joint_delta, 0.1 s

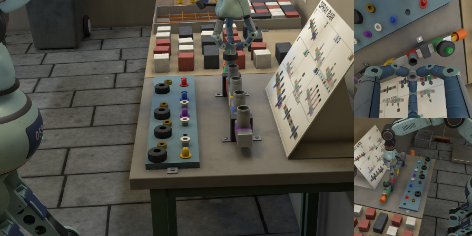R joints -10 39 69 -1 64 -24, 595 108 156, 1 1 -100, 82 57 1, 18, tips 0 -18 131, 14 8 132, -15 8 131. Torso joints 282. Base. Camera 447 -1407 647, -1 91 -41, 100 -1 -4

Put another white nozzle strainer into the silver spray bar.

R500503503500493500485t500503499i494498497m506497496 B500500500
